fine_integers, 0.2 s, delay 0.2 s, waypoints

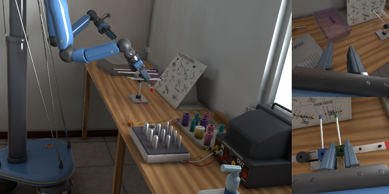R 571 -406 171, 67 0 -74, 0 -100 1, 21. L 503 210 285, 67 -47 -57, -58 -82 0, 34. Base. Camera 1 -1998 610, 32 89 -31, 95 -30 12
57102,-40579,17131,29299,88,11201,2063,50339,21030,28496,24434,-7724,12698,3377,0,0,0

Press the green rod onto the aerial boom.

57089,-40610,16735,29295,75,11209,22,50348,21024,28509,24557,-7584,12787,3377,-38,50,-2
